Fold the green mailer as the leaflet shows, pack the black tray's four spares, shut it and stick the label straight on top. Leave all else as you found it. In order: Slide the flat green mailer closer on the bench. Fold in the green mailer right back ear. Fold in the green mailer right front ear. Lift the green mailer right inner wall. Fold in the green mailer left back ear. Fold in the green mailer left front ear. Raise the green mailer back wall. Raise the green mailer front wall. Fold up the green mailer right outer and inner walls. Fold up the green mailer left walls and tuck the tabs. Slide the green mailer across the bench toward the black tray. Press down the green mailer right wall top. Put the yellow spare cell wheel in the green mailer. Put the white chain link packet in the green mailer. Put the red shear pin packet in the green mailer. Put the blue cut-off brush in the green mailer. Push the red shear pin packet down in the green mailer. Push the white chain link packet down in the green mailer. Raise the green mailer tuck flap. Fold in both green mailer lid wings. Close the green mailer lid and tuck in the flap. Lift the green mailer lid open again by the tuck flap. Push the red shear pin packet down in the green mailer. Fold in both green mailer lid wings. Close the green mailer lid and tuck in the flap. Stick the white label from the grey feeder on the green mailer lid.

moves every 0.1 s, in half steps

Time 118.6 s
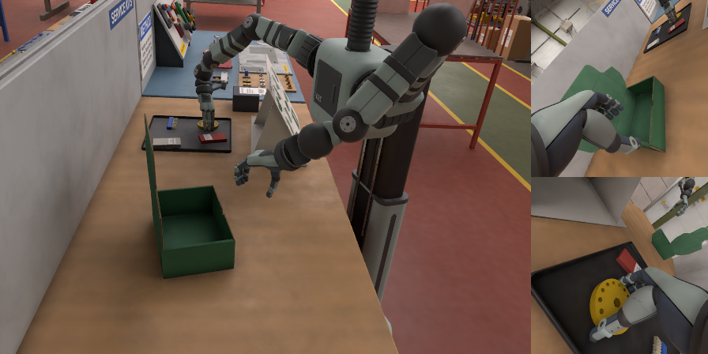C530 R455683671500600499523499403080t513489603i518583606m504589605r490588602e496589672 L500631474483598511583520449053t512494605i517428605m503428605r490427602e576541463

Rt500501500i500504499m500494500r500495500
Rr500495500
Rr500495500
Rt500501500m500494500r500495500
Rm500494501r500495500
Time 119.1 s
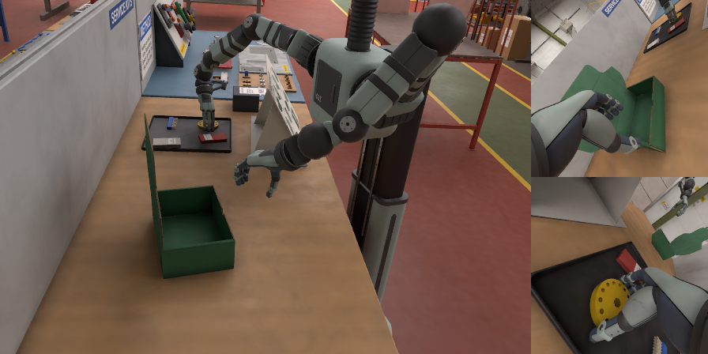C530 R455683671500600499523499403080t513488603i518587605m504584604r490579602e496589672 L500631474483598511583520449053t512494605i517428605m503428605r490427602e576541463

Rm500494501r500495500
Rm500493501r500495500
Rm500494501r500495500
Rr500495500
Rm500494501r500501500
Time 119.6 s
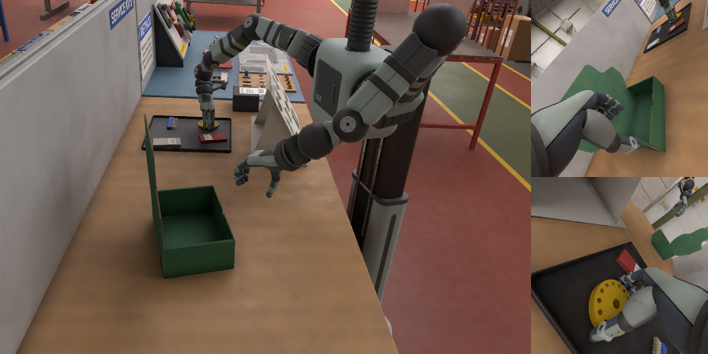C530 R455683671500600499523499403080t513489603i518587605m504582605r490575602e496589672 L500631474483598511583520449053t512494605i517428605m503428605r490427602e576541463

Rr500501500
R502504502m500495500
Rm500495500
Rm500495500
Rm500494501
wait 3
Rm500495500
hold
hold
Rt500503501m500499500r500502500
Rt500515503i500496501m500497500
Rt500523503i500492502m500495500
Rt500527503i500489502m500492500r500499500
